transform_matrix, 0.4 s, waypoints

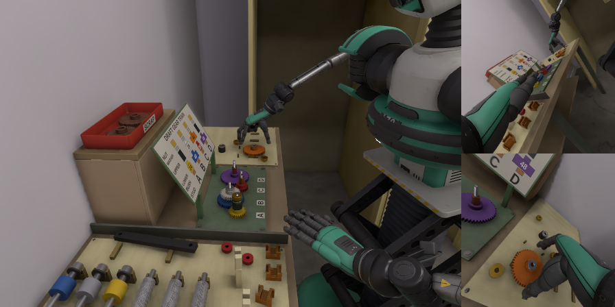R 303 -483 55, 1 0 -100, 95 -30 1, 96, tips 14 -9 124, 24 100 126, 6 103 126, -10 40 66, -22 39 59. L 318 108 50, 15 -44 -88, -31 83 -47, 30, tips 55 -104 74, 27 -144 97, 4 -153 102, -17 -145 98, -40 -122 85. Base. Camera 578 510 547, -15 -87 -47, -98 19 -3
right matrix: 0.300 0.954 0.010 0.303 0.954 -0.300 0.003 -0.483 0.006 0.008 -1.000 0.055; gripper: 0.096; thumb: 0.014 -0.009 0.124; index: 0.024 0.100 0.126; middle: 0.006 0.103 0.126; ring: -0.010 0.040 0.066; little: -0.022 0.039 0.059
left matrix: -0.940 -0.305 0.151 0.318 -0.340 0.829 -0.444 0.108 0.011 -0.469 -0.883 0.050; gripper: 0.030; thumb: 0.055 -0.104 0.074; index: 0.027 -0.144 0.097; middle: 0.004 -0.153 0.102; ring: -0.017 -0.145 0.098; little: -0.040 -0.122 0.085
base: 0.000 0.000 0.000

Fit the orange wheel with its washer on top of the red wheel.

right matrix: 0.292 0.956 0.009 0.305 0.956 -0.292 0.003 -0.484 0.005 0.008 -1.000 0.019; thumb: 0.015 -0.009 0.124; index: 0.024 0.102 0.126; little: -0.021 0.040 0.058
left matrix: -0.940 -0.306 0.151 0.318 -0.340 0.829 -0.444 0.108 0.011 -0.469 -0.883 0.050; thumb: 0.056 -0.104 0.074; index: 0.027 -0.143 0.097
